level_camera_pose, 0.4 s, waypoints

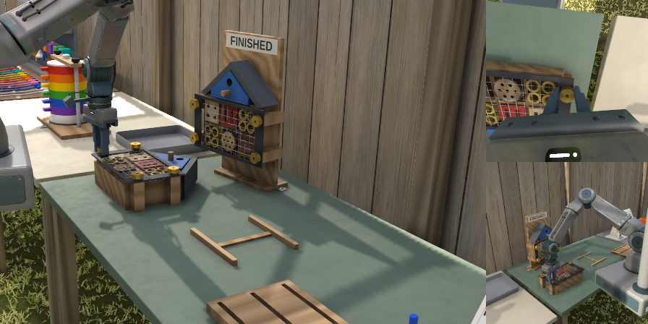R -381 502 1677, 1 100 0, -67 1 75, 27. Base. Camera 597, 1 30 95, 100 -3 0
R405625669501600500433501575027 B500500500

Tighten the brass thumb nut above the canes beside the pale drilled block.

R405625669500600500521500598017
